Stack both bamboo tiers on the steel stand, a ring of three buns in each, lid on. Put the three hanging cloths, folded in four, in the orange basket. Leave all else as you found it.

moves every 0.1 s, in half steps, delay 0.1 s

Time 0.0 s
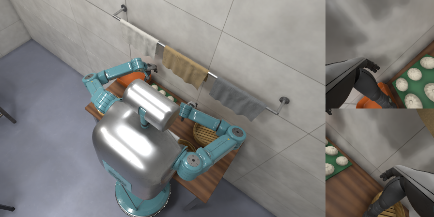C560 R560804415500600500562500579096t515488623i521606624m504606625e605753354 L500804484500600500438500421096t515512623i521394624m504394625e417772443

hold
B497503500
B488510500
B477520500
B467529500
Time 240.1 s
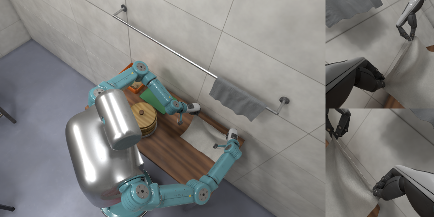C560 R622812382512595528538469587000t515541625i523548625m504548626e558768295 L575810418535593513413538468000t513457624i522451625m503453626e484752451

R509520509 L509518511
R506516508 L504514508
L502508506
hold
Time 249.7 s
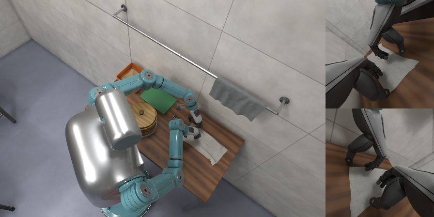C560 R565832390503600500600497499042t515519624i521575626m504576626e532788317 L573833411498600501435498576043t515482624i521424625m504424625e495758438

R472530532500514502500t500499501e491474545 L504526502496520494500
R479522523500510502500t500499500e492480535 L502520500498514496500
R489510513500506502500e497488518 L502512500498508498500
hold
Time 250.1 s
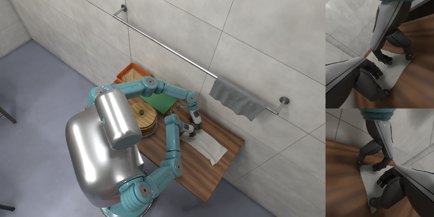C560 R560837396502600500600498491044t515517625i521576626m504576626e530784324 L574837411501600498444502583043t515482624i521424625m504424625e497763432

R500500500
hold
R500500500
hold
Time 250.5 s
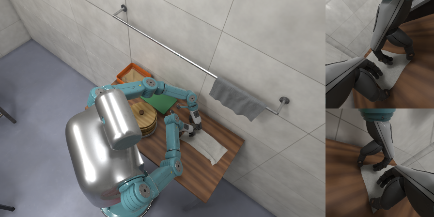C560 R560837396501600500600499491044t515517624i521576626m504576626e530784324 L574837411501600498444502583043t515482624i521424625m504424625e498763432

R502504502 L500504500
R502508502500500498500e504494504 L502508498500500498500
R502512502e506492504 L502512498
R502514500e506494502 L502512500
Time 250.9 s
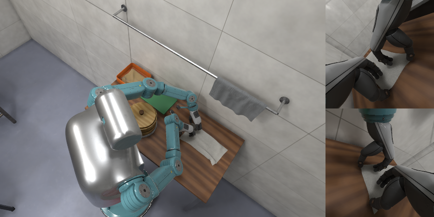C560 R560839396502600500600498491044t515517624i521576626m504576626e531783325 L574839411502600498444502583043t515482624i521424625m504424625e498764431

R500512500e504494502 L500512500
R500510500e504494502 L500510500
R500506500e504494502 L500508500
R500504500e504496502 L500506500
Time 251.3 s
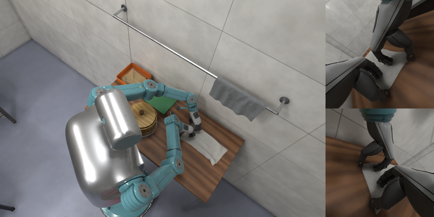C560 R560841396502600500600498491044t515517624i521576626m504576626e532782326 L574841411502600498445502583043t515482624i521424625m504424625e498765429

R500502500e502498500
Re502500500
hold
L500500500
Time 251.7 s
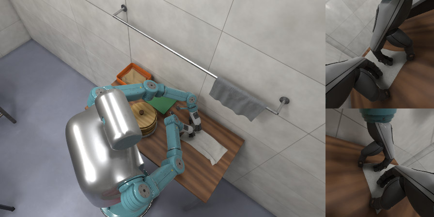C560 R560841396502600500600498491044t515517624i521576626m504576626e532781326 L574841411502600498444502583043t515482624i521424625m504424625e498765429

R500500500
R500502500 L500502500
R500506500 L500504500
R500506500 L500506500
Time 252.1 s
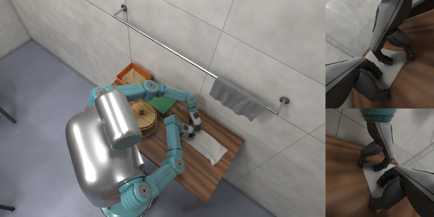C560 R560841396502600500600498491044t514517624i521576626m504576626e532781326 L574842411502600498444502583043t515482624i521424625m504424625e499766428

R500506498t501500500 L500506500
L500506500
L500508500t500500501
R500508500
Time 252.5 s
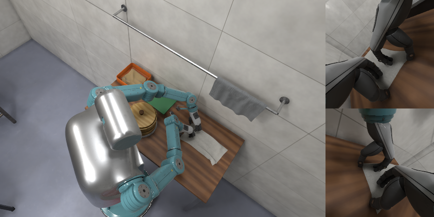C560 R560841396502600500600498491044t515517624i521576626m504576626e532781326 L575842411501600498444502583043t515483624i521424625m504424625e499766428

hold
hold
L498508500
R502506500 L498506500500500500500
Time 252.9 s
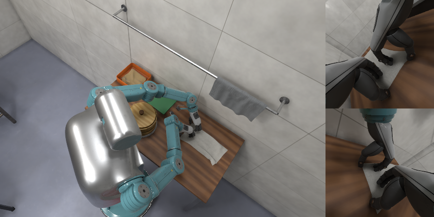C560 R560842396502600500600498491044t515518624i521576626m504576626e532781326 L575841411501600499444502583043t515483625i521424625m504424625e499766428

R502506500500500502500t501501501i500498500m500498500 L500506500502500502500t500498500i500502500m500502500
Rt501504500i500496500 Lt501493499i500504500
R502504500500500502500t501511499i500492499m500496499 L500506498t501486497i500508499m500504499
Rt501502500i500499500m500499500 Lt501483497i500510498m500505499
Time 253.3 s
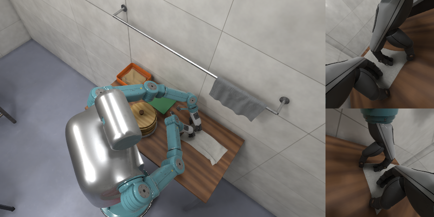C560 R561841396501600500600499491038t515521624i521573626m504574625e532781326 L575842411501600499444501583035t516476624i521427625m504426625e499765427

R500506500t500499500 L498508502t500491499i500507499
Ri500503500 Lt500499500i500503500
R500506498t500497500m500501500 Lt500503501m500502501
R500508498t500497500 Lt500504501
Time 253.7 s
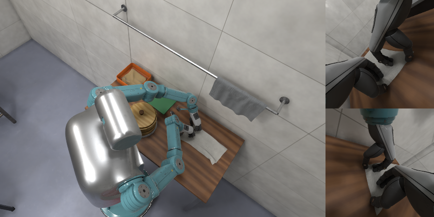C560 R561842396501600500600499491038t515521624i521574625m504574625e532781326 L575842410501600499444501583023t516469623i521432624m504430624e499766427

Rt500499500i500501500 Li500500501
Rt500505500i500497500m500499500 L500508502t499504501i500499501m500499501
R502508498t501511498i500493499m500496499 Lt499506501i500497501m500498501
Rt501518496i499488498m500494499 Lt499507501i500495501m500497501
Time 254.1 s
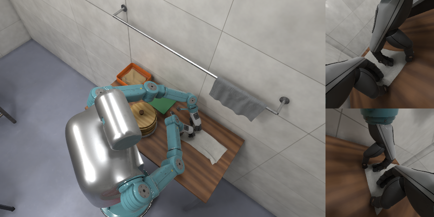C560 R561842396501600501600499491034t515523624i521572625m504573625e532781325 L575842410501600499444501583026t515473624i521433625m504431625e500766427

Rt500498500i499500500m500499500 Lm500496500
Lt500506500i500495500
R498508498i500505501m500503501 L498508504t500506500i500495500m500497500
Rt499493501m500502501 L498506502i499495500
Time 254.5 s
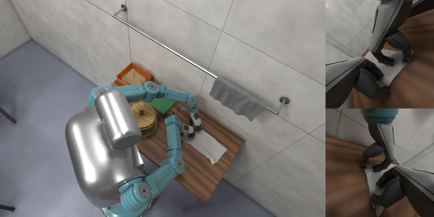C560 R561842396501600501600499491030t516526623i521570625m504571625e532781325 L575842410501600499444501583035t515478624i521429625m504428625e500766427

Rt499496501i500501501m500500501 Lt500501501i500499501m500501501
Rt500503500i500497500m500499500 L500506500t501494500i500503500m500501500
R502508498t501511498i500492498m500496499 L502508500t501485497i500508498m500504499
Rt501515497i500490498m500495499 Lt502479495i499512497m500506498
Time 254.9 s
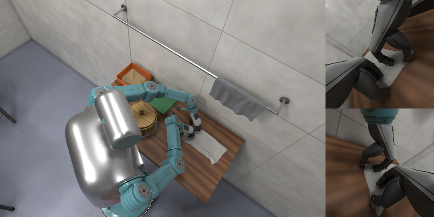C560 R561842396501600501600499491026t516528623i521569625m504570625e532781325 L575842410501600499444501583030t516475624i521431625m504429625e500766427

Rt501513497i500490498m500495499 Li499511498m500506499
Rt501509497i500492498m500495499 Lt501489497i499509498m500504499
R498506498t500502500i500495499m500497500 Lt500496499i500505499m500503500
Rt499497502i500499501 L500506502t499502502i500501501
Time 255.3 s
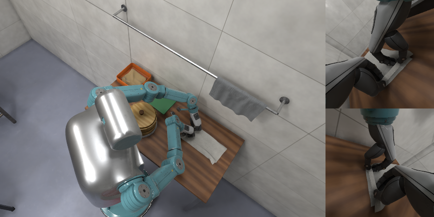C560 R561842396501600500600499491006t517541620i521560623m504565623e532781325 L575842410501600499444501583005t517458620i520441623m504435623e500766426

R500506498t499494503i500502501m500500501 Lt499505502i500498501m500501501
Rt499494502i500502501 Lt499506503i500498502
R500508498m500499501 Lt499505502i500497501m500500501
Rt500495501i500503501m500500501 L500508502t499506502i501496502
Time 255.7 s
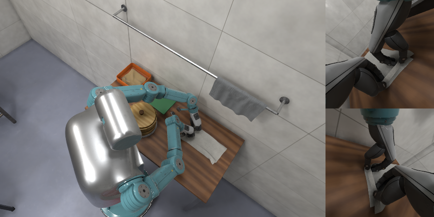C560 R562842396501600501600499491011t516537622i521560624m504564624e532781326 L575842410501600499444501583010t516463622i520441624m504436624e500766426

Rt499492502i500504501 Lt499506501m500500501
R502508498i500504501m500500501 L500508500t499507502i501495502
Rt499495502i500502501 Lt499504501i500497501
R502508498t500499501m500501501 L500508500t499500501i500498501m500499501
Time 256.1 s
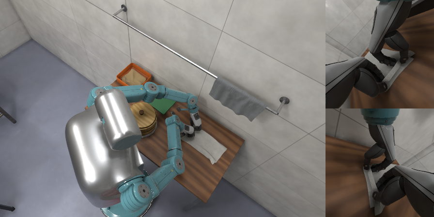C560 R562842396501600501600499491014t515534623i521562624m504563624e532781326 L575842410501600499444501583013t516466623i521440624m504436624e500766426

Rt501507498i500496499m500499499 L500508500t500492498i500503499m500502500
R502508498t501514495i500491497m500496498 Lt501485496i500508498m500504499
Rt501515495i500490497m500495499 L500506500t501484494i499509497m500505498
Lm500504499
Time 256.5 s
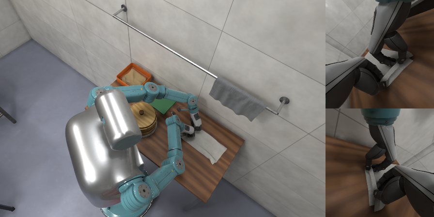C560 R562842396501600500600499491000t516544620i521558623m504560623e533781325 L575842409500600499444501583001t516458622i521444623m504440623e500766426

R500504498 L500506502i499507498m500504499
R500506498t500507497i499493498m500498499
Rt501508497i499492498m500497499 Lt501490497
L500508502t501489496i500507497
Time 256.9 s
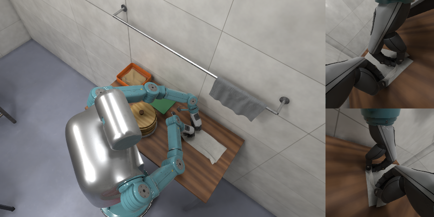C560 R562842396501600501600499491000t516544621i521558624m504559623e533781325 L575842409500600499444501583000t516459622i520445624m504442623e500766425

R500508498 Li500508497m500502500
Rt501509497i500491497m500497500 L500506502t501488496m500503500
hold
hold
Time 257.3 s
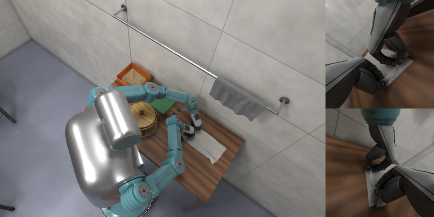C560 R562842396501600501600499491000t516543621i521557624m504558624e533781325 L575842409501600499444501583000t516458622i521444624m504443624e500766425

Rt501510496m500497499 L500508502t501488495i500509497m500503499
hold
Ri499491497 Lt501487495i499510497
L500506502
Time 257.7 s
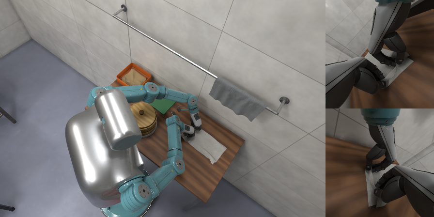C560 R562842396501600501600499491000t516544621i521557624m504558624e533781325 L575842409501600499444501583000t516458622i521445624m504443624e500766425

R500506498 Lm500503499
Rt501511496
Rm500496499 Lm500503499
hold
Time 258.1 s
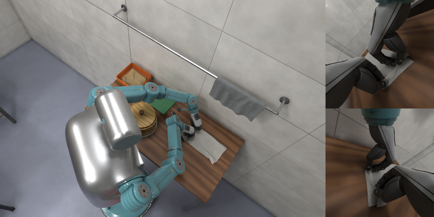C560 R562842396501600501600499491000t516544622i520557624m504558624e533781325 L575842409500600499444501583000t515458623i521445624m504444624e500766425

Ri500490497 Lt502486494i500510496
hold
R498504498 L500504502
R498500498t501512495i500490496 L498500502
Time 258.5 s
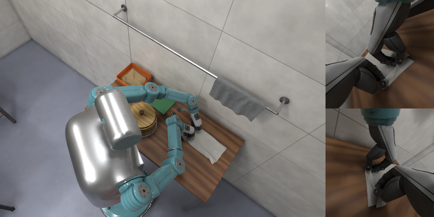C560 R562842396501600500600499491000t516544622i521557625m504557624e533781325 L575842409500600499444501583000t516458622i522445624m504444624e500766425

R500492498m500496498e510490499 L498492502
R500484498i499489496e516484499 L500482502
R500478500e516484499 L502476500
R498480500e514486499 L500480498
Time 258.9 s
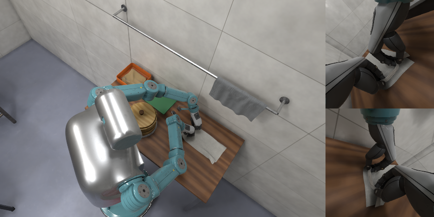C560 R562838396501600500600499491000t516544622i521557625m504555623e535779325 L575838409501600500444501583000t515458622i522445624m504445624e499764429

R500482500e512488499 L500482500
R500486500e512488501 L500486502
Re508492502 L500492500m500502499
R500498500
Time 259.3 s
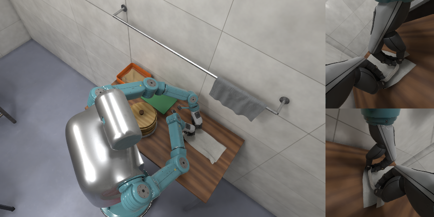C560 R562836396501600500600499491000t516544622i521557625m504555623e538777325 L575836409500600500444501583000t515458622i522445624m504445624e499762431

hold
hold
hold
R502504500500502500500
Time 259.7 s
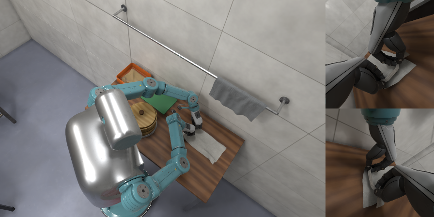C560 R562836396501600500600499491000t516544622i521557625m504555623e538776325 L575836410500600500444501583000t515458622i522445624m504445623e498762431

R506510500498504500500e498494506
R508514500498504498500e499490510
R510516499500506498500e497490512
R512516499500506498500t501512495e493496512
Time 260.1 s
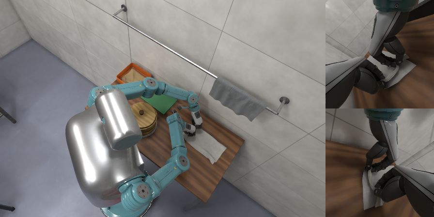C560 R564838396502600499599498488000t516544622i521557625m504555623e537775327 L575836410500600500444501583000t515458622i522445624m504445623e499762431

R512514499500506498500
R508512502 L500500500
R504510502500504500500t501510496i500490496m501498500
R500506500t500508497i500492497m501499500
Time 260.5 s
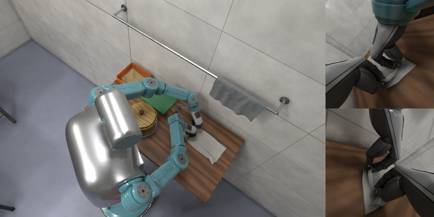C560 R566841396502600499599498484000t516544622i521557625m504555623e535775329 L575836409500600500444501583000t515458622i522445624m504445623e499762431

R496504500t500506498i499493498m501500500
R492502500t500503499i499495498m500501500
R492500500t499495501i499500500m500504501
R492500500t499488502i500506500m500507501
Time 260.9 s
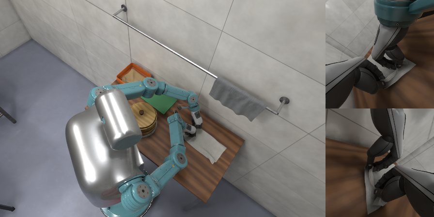C560 R564841396502600499599498484001t516541623i521557625m504558624e535775329 L575836410500600500444501583000t515457622i522445624m504445623e499762431

R492500500t499489502i500504500m500504501
R492498500t500487502i500510501m500508501 Lt502487495
R494498502t500495501i500504501m500503501
R494498502t500493500i500507500m500507500
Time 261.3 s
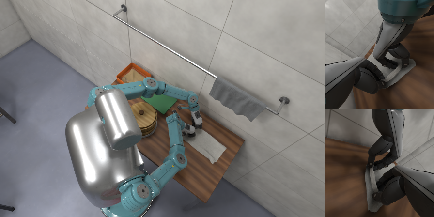C560 R563841396502600499599498484021t515529625i521565626m504565625e535775329 L575836410500600500444501583000t515457622i522445624m504445623e499762431

R494498502t500499500i500501500m500501500 Lt502487495
R494500500t500494500i500506500m500506500
R494500500t500498500i500501500m500502500
R494502500t500494500i500506500m500506500 Li498511496
